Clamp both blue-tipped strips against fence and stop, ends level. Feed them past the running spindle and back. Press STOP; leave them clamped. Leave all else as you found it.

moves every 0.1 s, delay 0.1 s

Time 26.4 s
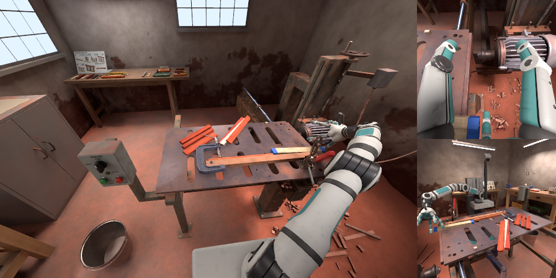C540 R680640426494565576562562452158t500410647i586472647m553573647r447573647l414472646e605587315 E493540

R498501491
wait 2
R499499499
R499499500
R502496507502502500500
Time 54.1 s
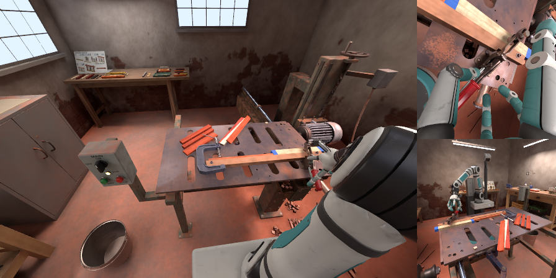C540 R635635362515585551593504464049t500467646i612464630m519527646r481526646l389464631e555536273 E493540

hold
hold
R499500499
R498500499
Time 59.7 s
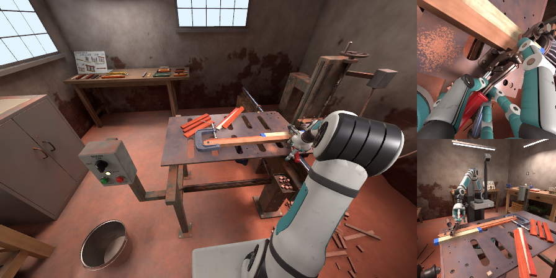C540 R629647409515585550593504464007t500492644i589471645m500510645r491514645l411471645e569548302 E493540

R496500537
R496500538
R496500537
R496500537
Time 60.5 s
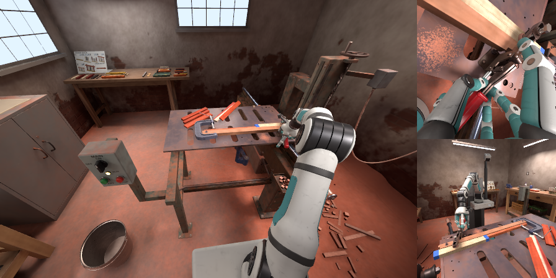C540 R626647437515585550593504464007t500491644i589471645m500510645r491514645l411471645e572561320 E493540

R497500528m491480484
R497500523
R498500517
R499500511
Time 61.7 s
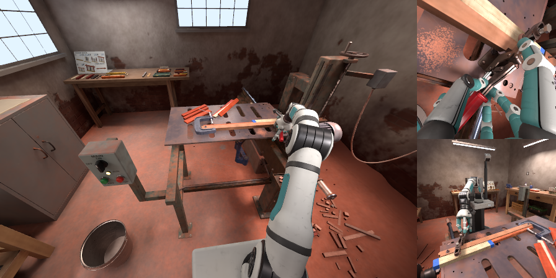C540 R625647449515585550593504464007t500492644i589471645m500510644r490514645l411471645e574571328 E493540

hold
hold
R499500506
hold
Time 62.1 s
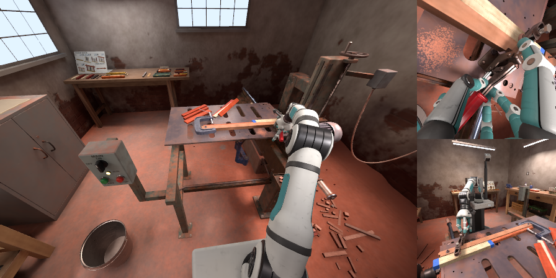C540 R625647449515585550593504464007t500492644i589471645m500510644r490514645l411471645e573571328 E493540

hold
hold
R500500505
hold
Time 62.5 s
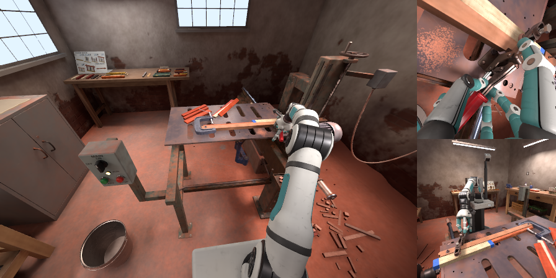C540 R625647449515585550593504464007t500492644i589471645m500510644r491514645l411471645e573571328 E493540

R500500504
R500500503
R500500502
R500500501
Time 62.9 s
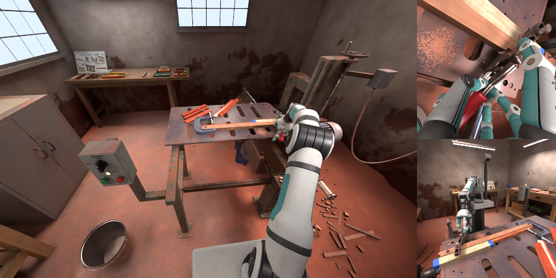C540 R625647449515585550593504465007t500492644i589471645m500510644r491514645l411471645e573570328 E493540

R500500501
R500500500
R500500498
R500500496
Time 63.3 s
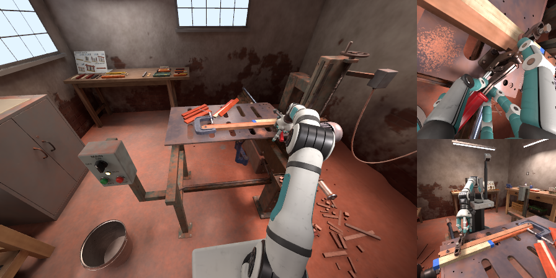C540 R625647448515585550593504465007t500491644i589471645m500510645r491514645l411471645e573570327 E493540

R501500490
R502500483
R502499475t500525481m489480484
R503499468
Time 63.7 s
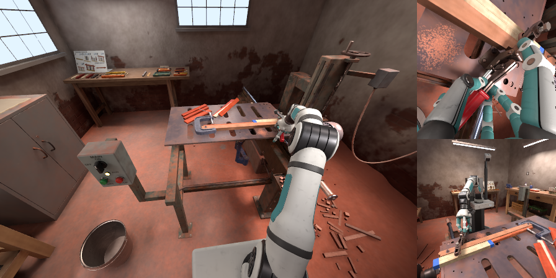C541 R625647445515584551593504465006t500489646i589471645m504508645r495513644l411471645e573567324 E493540

R504498462
R504499456
R505499451
R505499449
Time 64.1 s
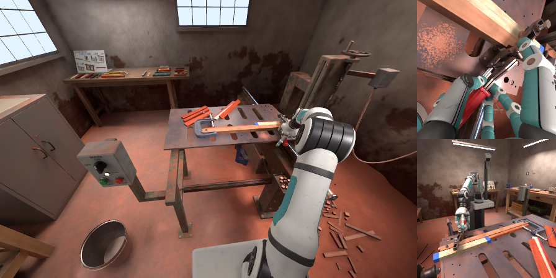C541 R627647430516584552593505464007t500488647i589471645m506506645r497513644l411471645e571557313 E493540

R505499450
R505499452
R505499455
R505499457t500527480m487481484
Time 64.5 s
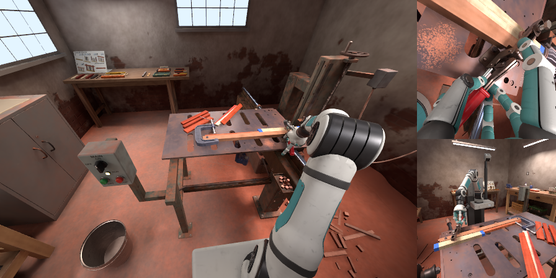C540 R629647412515585551593505464006t500488646i589471645m505507645r496513644l411471645e569549303 E493540

R505499458
R505499458
R504499457
R504499455
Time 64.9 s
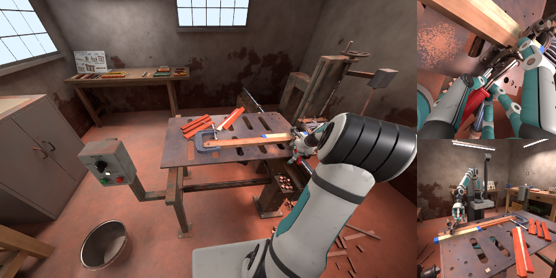C540 R631647397515585551593504464006t500488646i589471645m505506645r496513644l411471645e568545295 E493540

R504499454
R504499453
R504499455
R504499459
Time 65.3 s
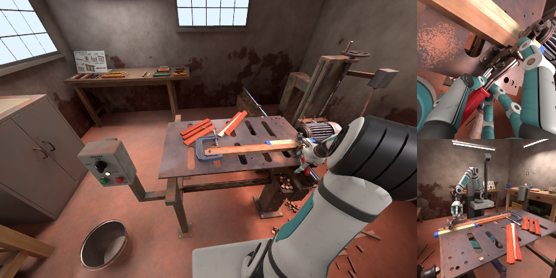C540 R632647380516585551593505464006t500488646i589471645m505506645r496513644l411471645e564540286 E493540

R503499465
R503499471
R502499478
R502499483
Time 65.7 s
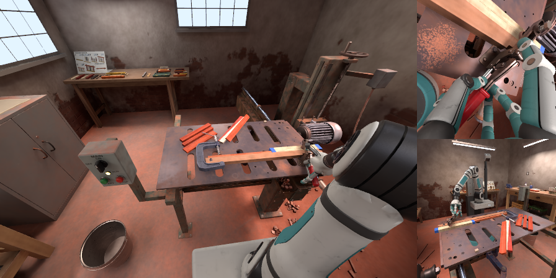C540 R634647366515585551593504464006t500489646i589471645m504507645r496513644l411471645e561538279 E493540

R501499489
R500499493
R500499495
R500499495
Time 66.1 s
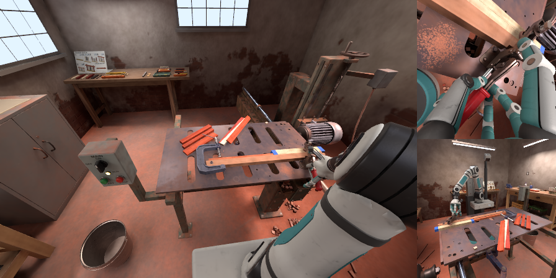C540 R635647362515585551593504464006t500488646i589471645m505507646r496513644l411471645e559537276 E493540

R500499494
R500499492
hold
hold
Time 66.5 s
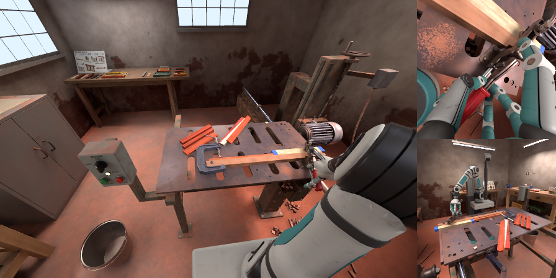C540 R635647361515585551593504464006t500488647i589471645m506506645r496513643l411471645e559537275 E493540

hold
hold
hold
hold
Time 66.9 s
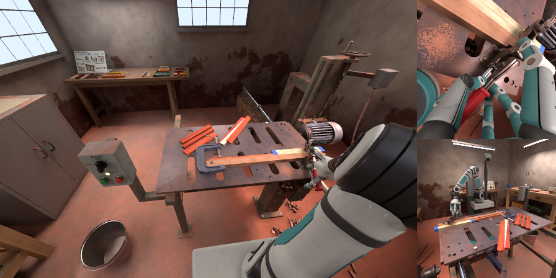C540 R635647361515585551593505464006t500488647i589471645m506506645r496513643l411471645e559537275 E493540

hold
hold
hold
Rt500497497i514496492m504506501r496506500l487495492
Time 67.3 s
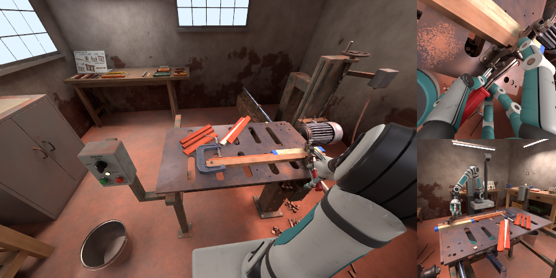C540 R635647361515585551593505464006t500488647i589471645m506506645r497513643l411471645e559537275 E493540

Rt500490499i515495491l485495491
Rt500476507i515495491m505508503r492511505l485495491
Rt500474506i512496491m509513506r491513506l487496490
Rt500474505i510497492m510513506r491513506l490497492
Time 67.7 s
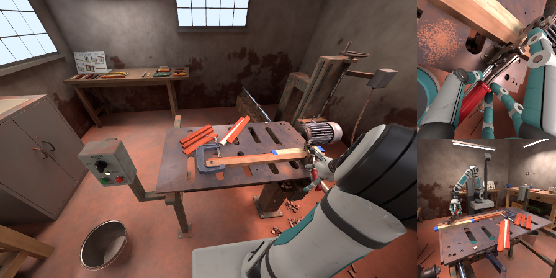C540 R635647360516585551593504464035t500465652i605466635m511514648r490522647l395466635e559537276 E493540

Rt500473501m510514505r489512504
Rt500473499m509514504r487512503
Rt500473497m509515503r487511503
Rt500474495m510515502r488512502
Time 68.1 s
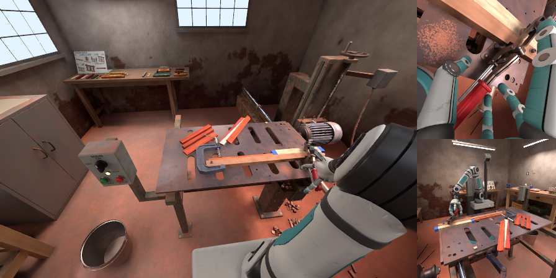C540 R635647360515585550593504464077t500437653i611464630m521528654r478535651l389464630e559537276 E493540

Rt500480495m510514501r488513500
Rt500486496m511514500r489514500
Rt500490497m511514499r489514499
Rt500493498m510514498r490514498
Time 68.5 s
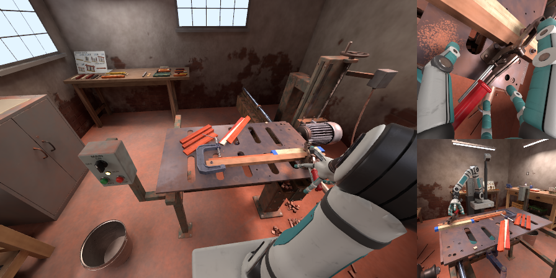C540 R635647360515585550593504464125t500411647i612464629m535547655r462552652l389464630e559537276 E493540

Rm509513498r490514497
R500496499m508512497r490514496
R501490498m508511496r491512496
R501482498500500499500t500501500m506509496r494509496
